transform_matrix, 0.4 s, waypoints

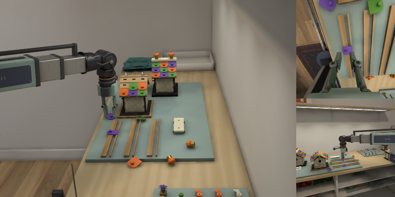R 473 -439 107, 3 0 -100, -12 -99 -1, 24. Base. Camera -977 -720 730, 93 8 -36, 6 -100 -5
matrix: 0.992 -0.118 0.031 0.473 -0.118 -0.993 0.004 -0.439 0.031 -0.007 -1.000 0.107; gripper: 0.024
base: 0.000 0.000 0.000

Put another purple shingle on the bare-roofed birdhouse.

matrix: 1.000 -0.012 -0.004 0.455 -0.012 -1.000 0.002 -0.437 -0.004 -0.002 -1.000 0.045
